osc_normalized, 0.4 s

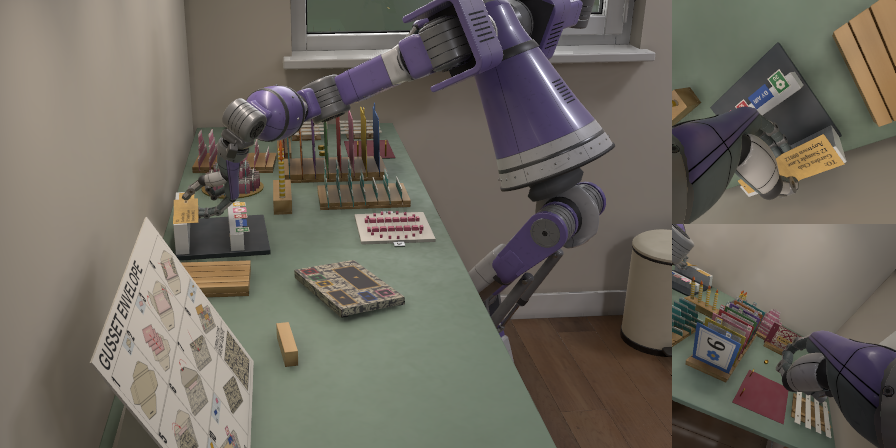R 394 -278 283, 2 14 -99, 81 58 10, 0, tips 33 78 94, 29 110 121, 5 40 64, -10 38 59. L 438 592 100, 71 50 -50, 20 53 82, 34, tips 14 -23 124, 23 -72 126, 6 -73 126, -10 -40 66. Base. Camera -805 1774 730, 55 -75 -37, -81 -59 -1

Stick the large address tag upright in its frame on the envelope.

[0.000, 0.000, 0.000, 0.000, 0.000, 0.000, 1.00, 0.000, 0.000, 0.000, 0.000, 0.000, 0.000, 0.000, 0.000, 0.000, 0.000, 0.000, 0.000, 0.021, -0.006, -0.011, 0.007, 0.207, -0.029, 0.36, 0.000, 0.000, 0.000, 0.001, 0.006, 0.001, 0.001, 0.014, -0.002, 0.000, 0.000, 0.000, 0.000, 0.000, 0.000]
